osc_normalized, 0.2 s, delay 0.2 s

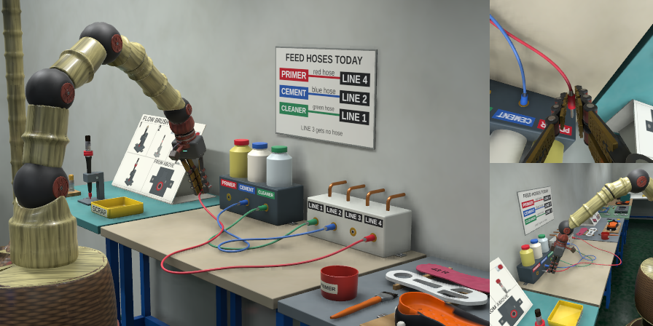R 500 539 99, 29 25 -92, -76 65 -6, 14. Base. Camera 128 -1887 617, 20 96 -18, 98 -21 -1

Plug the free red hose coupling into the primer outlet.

[0.082, 0.043, -0.089, -0.025, 0.091, -0.173, 1.00, 0.000, 0.000, 0.000]
